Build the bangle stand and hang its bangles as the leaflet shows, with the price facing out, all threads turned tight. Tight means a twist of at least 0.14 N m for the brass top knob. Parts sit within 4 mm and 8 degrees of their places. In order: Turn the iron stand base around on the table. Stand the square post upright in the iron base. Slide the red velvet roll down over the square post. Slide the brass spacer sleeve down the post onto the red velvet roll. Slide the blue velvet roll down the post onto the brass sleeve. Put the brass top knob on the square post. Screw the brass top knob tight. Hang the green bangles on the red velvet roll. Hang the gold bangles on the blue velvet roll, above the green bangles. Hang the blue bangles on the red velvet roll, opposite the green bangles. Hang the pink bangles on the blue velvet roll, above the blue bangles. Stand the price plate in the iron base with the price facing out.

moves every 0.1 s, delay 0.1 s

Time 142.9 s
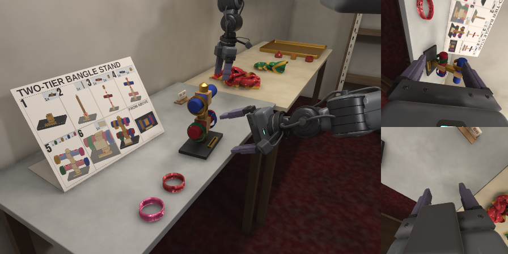C529 R536597541487599501470495595070e570486596 L528597417426543552466410527088e645533360

hold
B499496500
B495487501
B490473501
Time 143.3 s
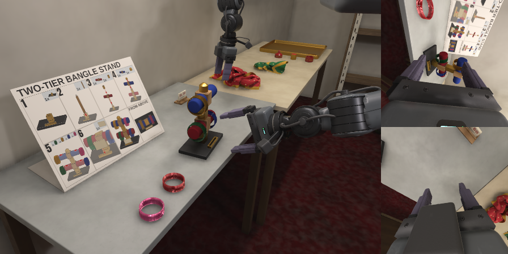C529 R536597542487599501470495595070e571486598 L529596418426543552466410527088e646533362

B486461501
B483452501
B481447502
B481446502
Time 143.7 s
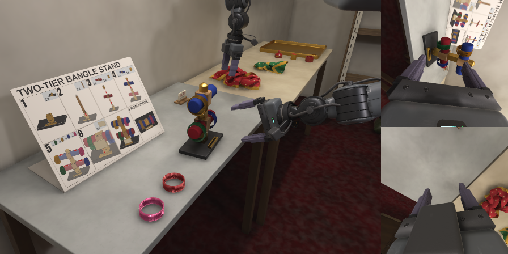C529 R548597561487599501470495595070e582486616 L541597437426543552466410527088e658533380

B482450501
B485458501
B489469501
B493483501
